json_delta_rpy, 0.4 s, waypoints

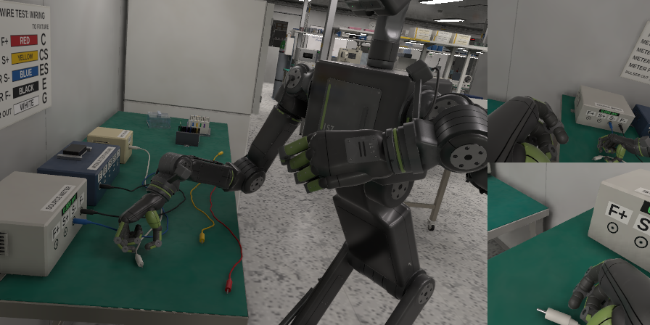R 536 -121 17, 5 48 -88, 100 -10 0, 10, tips 17 29 106, 18 64 107, 7 44 74, -10 40 66, -22 39 59. L 419 204 334, -11 -81 -58, -98 19 -8, 14, tips 17 -27 107, 18 -67 108, 6 -44 74, -10 -40 66, -21 -39 60. Base. Camera 831 623 512, -56 -77 -31, -83 55 13

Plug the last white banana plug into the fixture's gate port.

{"right": {"position": {"x": 4.8, "y": 3.0, "z": -21.6}, "rotation": {"roll": -0.1, "pitch": 0.0, "yaw": 0.2}, "grip": 0.06, "thumb": {"thumb_x": 0.5, "thumb_y": 2.2, "thumb_z": -0.2}, "index": {"index_x": 0.3, "index_y": -2.0, "index_z": -0.3}, "middle": {"middle_x": 0.0, "middle_y": 0.0, "middle_z": 0.1}, "ring": {"ring_x": -0.1, "ring_y": -0.1, "ring_z": 0.0}, "little": {"little_x": 0.3, "little_y": 0.0, "little_z": 0.0}}, "left": {"position": {"x": 0.2, "y": 0.0, "z": 0.0}, "thumb": {"thumb_x": 0.0, "thumb_y": 0.1, "thumb_z": 0.0}, "index": {"index_x": 0.0, "index_y": -0.1, "index_z": 0.1}, "middle": {"middle_x": 0.0, "middle_y": 0.0, "middle_z": 0.1}, "ring": {"ring_x": 0.0, "ring_y": -0.1, "ring_z": 0.1}, "little": {"little_x": 0.3, "little_y": 0.0, "little_z": 0.1}}, "base": {"forward": 0.1, "left": 0.0, "turn_left": 0.0}}
